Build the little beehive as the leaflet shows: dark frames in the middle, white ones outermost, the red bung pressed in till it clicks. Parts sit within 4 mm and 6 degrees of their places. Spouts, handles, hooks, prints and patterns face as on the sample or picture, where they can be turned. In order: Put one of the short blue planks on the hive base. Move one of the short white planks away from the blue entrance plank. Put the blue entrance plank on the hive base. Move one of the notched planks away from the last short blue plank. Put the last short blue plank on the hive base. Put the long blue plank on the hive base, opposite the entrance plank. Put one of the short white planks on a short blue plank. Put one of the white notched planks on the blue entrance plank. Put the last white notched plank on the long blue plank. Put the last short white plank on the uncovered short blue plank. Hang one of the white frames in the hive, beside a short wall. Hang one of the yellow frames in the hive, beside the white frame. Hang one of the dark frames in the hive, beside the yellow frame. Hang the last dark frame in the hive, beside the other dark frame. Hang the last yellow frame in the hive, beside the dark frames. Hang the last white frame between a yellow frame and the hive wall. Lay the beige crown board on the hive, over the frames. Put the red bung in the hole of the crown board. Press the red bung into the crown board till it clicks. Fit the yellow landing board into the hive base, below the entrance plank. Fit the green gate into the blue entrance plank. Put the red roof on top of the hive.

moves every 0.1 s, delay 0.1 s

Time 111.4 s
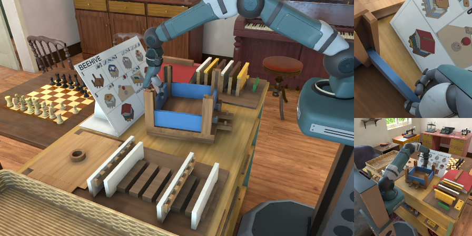C532 R489628495558581490420559514002t518552620i523567596m505570602e561535475

hold
hold
Rt498493503i500499500m500499500
Rt497488504
Rt497486505
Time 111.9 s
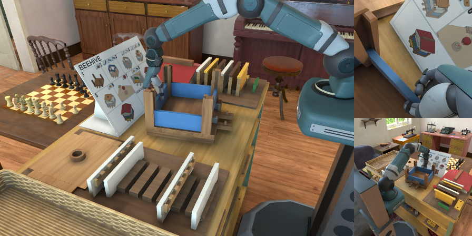C532 R489628495558581490420559515007t517546622i523567596m505569602e561535475

Rt498493502i500501500m500501500
Rt500502499
Rt501506498
hold
hold
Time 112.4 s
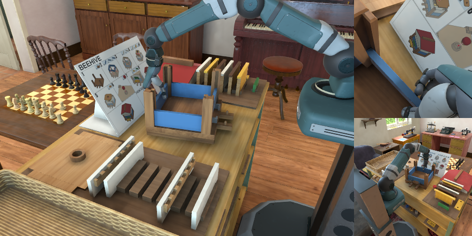C532 R489628495558581490420559515011t516543623i523568596m505570602e561535475

hold
R499489500m500499500
R499476500
R500463497
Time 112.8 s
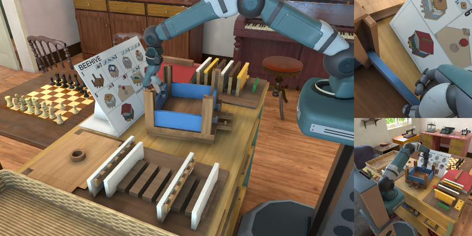C532 R489623495558581490420558515009t516545623i523568596m505569602e562533475

R502457491
R507459478500501500500
R512466466500502499500
R515472457500503499500
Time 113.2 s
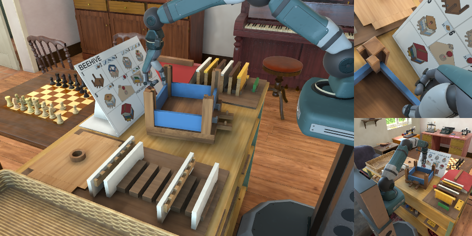C532 R492607486557581489420558516009t516545623i523568596m505569602e568522469

R515478453500503499500
R516482452500503499500
R516486451500503499500
R517496450500503500500
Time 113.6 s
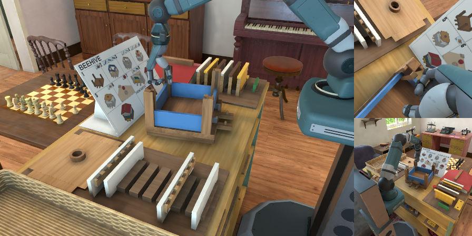C532 R498599465557581486421559519009t516545623i523568596m505569602e575512460

R517505450500503500500
R516512450500503499500
R516515451500503499500
R516517451500503500500
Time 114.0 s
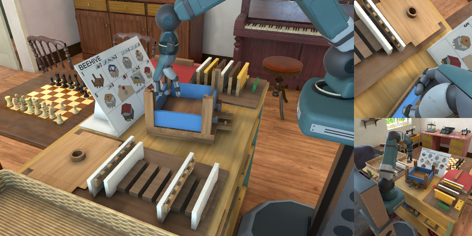C532 R505603444557580483423559522009t516545623i523568596m505569602e580508451

R517517452500503500500
R516517452
R516517451500502500500
R516517451500503500500
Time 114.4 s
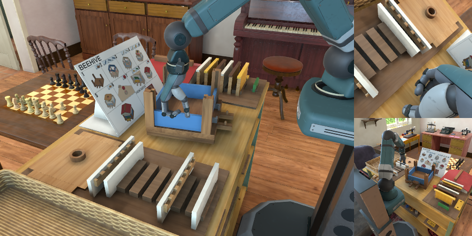C532 R512610423557580481423559524009t516545623i523568596m505569602e581507443

R517517451500503500500
R516517452500503500500
R516517452500503500500
R516517452500503499500
